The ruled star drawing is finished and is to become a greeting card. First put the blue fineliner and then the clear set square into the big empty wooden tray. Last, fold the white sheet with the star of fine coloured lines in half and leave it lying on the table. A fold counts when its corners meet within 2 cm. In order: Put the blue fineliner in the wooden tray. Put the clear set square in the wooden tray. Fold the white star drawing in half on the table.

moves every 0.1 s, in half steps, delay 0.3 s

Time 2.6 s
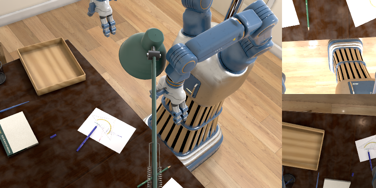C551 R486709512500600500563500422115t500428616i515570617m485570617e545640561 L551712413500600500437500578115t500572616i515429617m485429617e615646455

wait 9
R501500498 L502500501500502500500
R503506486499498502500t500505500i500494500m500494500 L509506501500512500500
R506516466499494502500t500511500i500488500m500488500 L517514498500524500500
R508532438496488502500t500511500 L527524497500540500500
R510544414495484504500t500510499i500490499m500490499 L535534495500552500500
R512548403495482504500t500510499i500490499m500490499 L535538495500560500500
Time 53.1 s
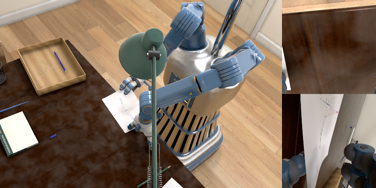C551 R521784485433541438484410459034t500471616i515527618m485527617e574689499 L540790428503600495561494421115t500572616i516429617m485429618e604696440

R481486464531486543500 L484502484498494499500
R480486466534482545500 L484502484498494499500
R482486467542478547500 L483502486498496499500
R484486468547474547500e559544481 L483502486498496499500
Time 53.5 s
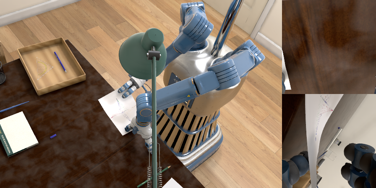C551 R517780478427533439512419442034t500471616i515527618m485527617e583692495 L538790425504600495563494422115t500572616i516429617m485429617e602698440

R486486469545474546500 L483502486498494499500i499501500
R489488475536480537500 L486502488
R491492483526486524500 L492502491498496499500
R495496493514492512500 L496502495m499501501
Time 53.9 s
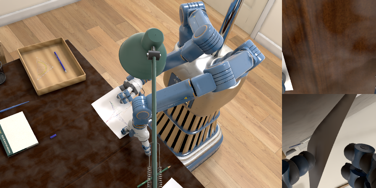C551 R513777470428527436548452427034t500471616i515527618m485527617e595700490 L534790422504600495565494424115t500572616i516429617m485430617e600702441

Li499501501
hold
hold
hold
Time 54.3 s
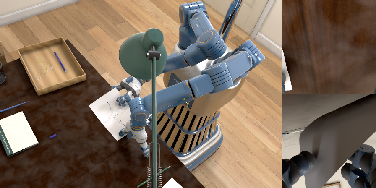C551 R512776467430526433561473425034t500471616i515527618m485527617e601706489 L532790420504600495567494426115t500572616i515429617m485430617e598704441

R502500497508500507500t500505500i500494500m500495500 Li499501500
R506500494517500514500e522502501 Lm499500500
R508498491528500523500t500505500m500495500e523492504
R509496489534500529500t500505500i500494500m500494500e525488505 Lm499500500
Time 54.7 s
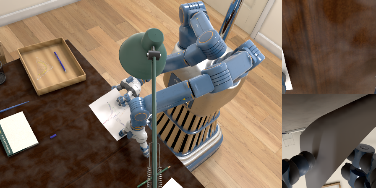C551 R512776467430526434561474425034t500471616i515527618m485527617e601706489 L532790420504600495567494426115t500572616i515430618m485430618e598704441

R508496491532500525500t500502500i500498500m500498500e518490505 Lm501500500
R506500494524500518500t500503499i500496499m500497499e511492504
R504500498t500502500m500497500e503496502
R501500498502500504500t500502499m500498499e500498500
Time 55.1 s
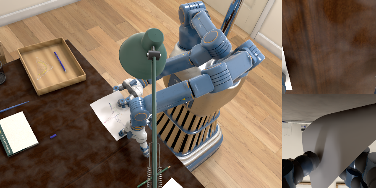C551 R513776465425527439563502423022t500477616i515521618m485522618e606705489 L532790420504600495567494426115t500572616i515430617m484430617e598704441

Rt500504499i500496499m500497499
Rt500501500i500499500m500499500
Rt500503500m500497500
Rt500503500i500501500
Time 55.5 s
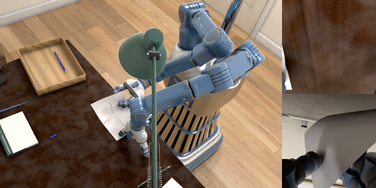C551 R514776464423526441563513423018t500479616i515519617m485519617e607704490 L532790420504600495567494426115t500572616i515430617m485430617e598704441

Rt500503500
Rt500503500m500497500 Li500500501
Rt500503500
Rt500504500m500497500 Li500501501
Rt500504499
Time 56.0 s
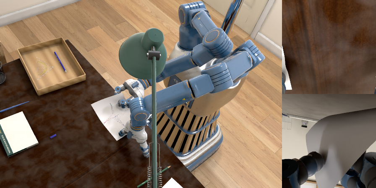C551 R514776464423526441563513423013t500482615i515518617m485517617e607704490 L532790420504600495567494426115t500572616i515430617m485430617e598704441

Rt500505498m500497500
Rt500505498
Rt500505498m500497500
Rt500505498
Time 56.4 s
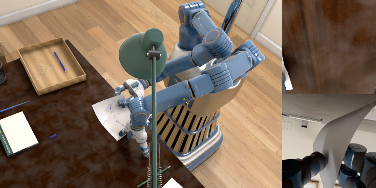C551 R514776464423526441563513423008t500486615i515518617m485514617e607704490 L532790420504600495567494426115t500572616i515429618m485429617e598704441

Rt500505497m500497499
Rt500505497 Li500502500
Rm500497499
Li500503500
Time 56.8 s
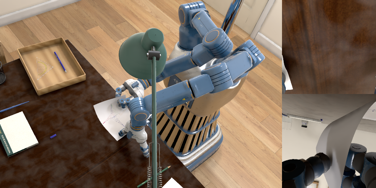C551 R514776464423526441563513423001t500492613i515518617m485512618e607704490 L532790420504600495567494426115t500572616i515429617m485429617e598704441

Rm500497499
hold
Li500501501
Rm500497499
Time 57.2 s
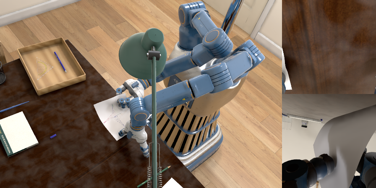C551 R514776464423526441563513423000t500495611i515518617m485510617e607704490 L532790420504600495567494426115t500572616i515429617m485429617e598704441

hold
hold
Rm500496498
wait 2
Li501500500e504510493
Le513522482
Le515528478
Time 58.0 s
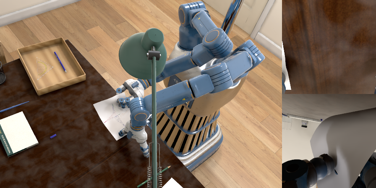C551 R514776464423526441563513423000t500495611i515518617m484508617e607704490 L532790420504600495567494426115t500572616i515430618m485429617e598704441

R502498501 Li500499500e514528480
Le514532480
Le515534481
Le513538482
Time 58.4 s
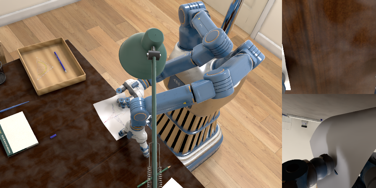C551 R514776464423526441563513423000t500495611i515518617m484508617e607704490 L532790420504600495567494426115t500572616i515430617m485429617e600708438

R500500500m501496498e490490501
Re467474504 Le502516497
Re451460509 Lm500502501
Re445458512
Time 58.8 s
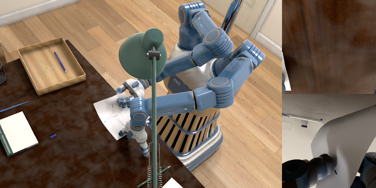C551 R514776464423526441563513423000t500495611i515518617m484508617e607704490 L532790420504600495567494426115t500572616i515429617m485429617e604715434

R501500498502500501500e456468512
R503498495509498505500e490486506
R509496489516496512500 L502502504498498499500m500502501
R514494483526494519500 L502502504498496499500
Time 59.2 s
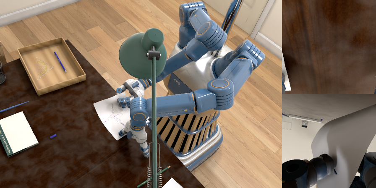C551 R514776464423526442563513423000t500495611i515518617m484508617e598697492 L532790420504600495567494426115t500572616i516429618m485429617e604717433

R518494480534492524500 L502502504498496499500
R519496479539490525500 L501502505498496499500
R519498479541492526500 L502504504499496497500
R517500478542492527500 L502504504
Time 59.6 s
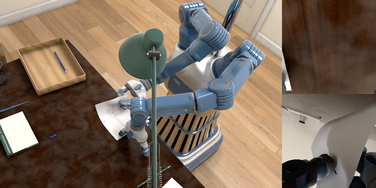C551 R516775462422527443563531429000t500495611i515518617m484508617e601697492 L532790420504600495568494427115t500572616i515429618m485429617e604716433

R517504478542492527500e554530503 L502504504498498499500
R519506479542492524500e536518505
R518510480542492519500e520506505 Li500500499
R515514481540490514500e510500503
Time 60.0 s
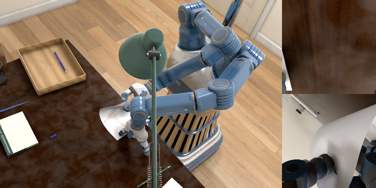C551 R521775456420529447556567452000t500495611i515518617m484508617e618704492 L533790421504600495570494429115t500572616i515430618m484430618e605716433

R512518484536490509500e506502501
R510518487531492506500e502500501
R510520490526494503500 Lm501501500
R507522492518494497500
